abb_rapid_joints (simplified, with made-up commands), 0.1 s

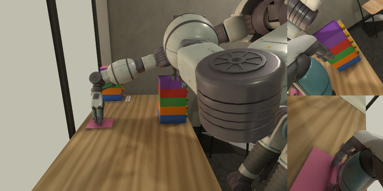R joints 80 25 -72 30 111 -75 -96, 842 -272 29, -2 0 -100, 1 100 0, 31, tips 20 25 153, 30 89 155, 6 64 153. L joints 82 37 -72 135 76 -69 5, 403 -70 307, 0 1 -100, -4 100 1, 119, tips 22 18 149, 29 -130 153, 5 -136 151. Torso joints 533. Base. Camera 540 757 509, 3 -95 -31, -100 -3 -3
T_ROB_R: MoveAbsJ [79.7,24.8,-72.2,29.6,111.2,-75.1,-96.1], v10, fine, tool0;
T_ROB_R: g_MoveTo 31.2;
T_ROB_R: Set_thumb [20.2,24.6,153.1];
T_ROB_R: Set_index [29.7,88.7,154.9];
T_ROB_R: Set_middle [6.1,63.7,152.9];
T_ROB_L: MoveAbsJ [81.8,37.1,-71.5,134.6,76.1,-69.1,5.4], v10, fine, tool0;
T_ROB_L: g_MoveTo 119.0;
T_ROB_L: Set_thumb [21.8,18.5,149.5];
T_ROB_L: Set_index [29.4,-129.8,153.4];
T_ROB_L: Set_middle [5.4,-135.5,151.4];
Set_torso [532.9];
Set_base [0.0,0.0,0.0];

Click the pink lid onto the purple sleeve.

T_ROB_R: MoveAbsJ [80.8,27.3,-74.8,34.5,113.1,-74.4,-93.4], v200, fine, tool0;
T_ROB_R: g_MoveTo 16.2;
T_ROB_R: Set_thumb [22.9,42.7,149.9];
T_ROB_R: Set_index [29.0,72.7,151.5];
T_ROB_R: Set_middle [6.2,62.9,152.5];
T_ROB_L: MoveAbsJ [81.8,37.0,-71.6,134.6,76.1,-69.1,5.6], v10, fine, tool0;
T_ROB_L: Set_thumb [21.7,18.6,149.4];
T_ROB_L: Set_index [29.5,-135.0,150.3];
T_ROB_L: Set_middle [4.8,-135.2,151.6];
Set_base [-0.1,0.1,0.0];
